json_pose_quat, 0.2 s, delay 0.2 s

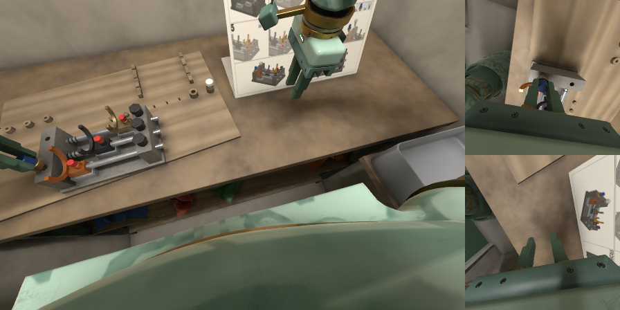R 415 -223 968, 0 1 -100, 99 -11 0, 30. L 379 331 960, 0 2 -100, 100 6 0, 17. Base. Camera 165 -15 1252, 39 -10 -91, -25 -97 0
{"right": {"position": [0.415, -0.223, 0.968], "rotation": [0.001, -0.745, -0.667, -0.004], "gripper": 0.030}, "left": {"position": [0.379, 0.331, 0.960], "rotation": [0.005, -0.685, -0.729, -0.006], "gripper": 0.017}, "base": [0.000, 0.000, 0.000]}

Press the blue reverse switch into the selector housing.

{"right": {"position": [0.415, -0.223, 0.967]}, "left": {"position": [0.379, 0.331, 0.950], "rotation": [0.005, -0.685, -0.729, -0.005], "gripper": 0.000}}
